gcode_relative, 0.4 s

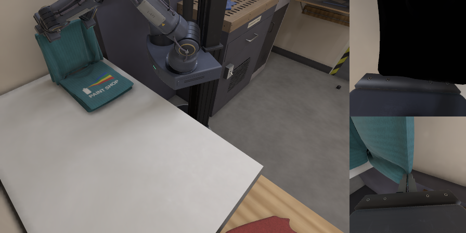R 460 -191 311, 13 -84 -52, 29 -47 83, 3. L 637 -108 311, 36 -77 -53, -22 49 -85, 4. Base. Camera 417 948 756, -25 -61 -75, -93 37 0

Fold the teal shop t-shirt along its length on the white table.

T1 G91 G1 X-9.9 Y22.6 Z-18.6 A0.5 B-0.1 C0.0 S0.0
T2 G91 G1 X-10.8 Y21.5 Z-19.1 A0.7 B0.4 C0.0 S0.0
